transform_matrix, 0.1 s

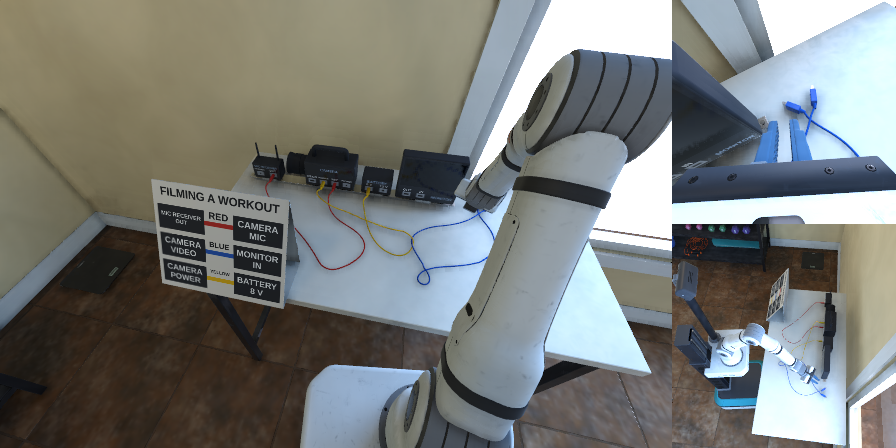R 645 -217 934, 65 -28 -71, -50 -86 -11, 13. Base. Camera 1 155 1520, 66 4 -75, 6 -100 0
matrix: 0.577 -0.500 0.646 0.645 -0.428 -0.858 -0.283 -0.217 0.696 -0.113 -0.709 0.934; gripper: 0.013
base: 0.000 0.000 0.000

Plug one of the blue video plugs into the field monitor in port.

matrix: 0.513 -0.525 0.679 0.667 -0.474 -0.833 -0.286 -0.257 0.716 -0.175 -0.676 0.922
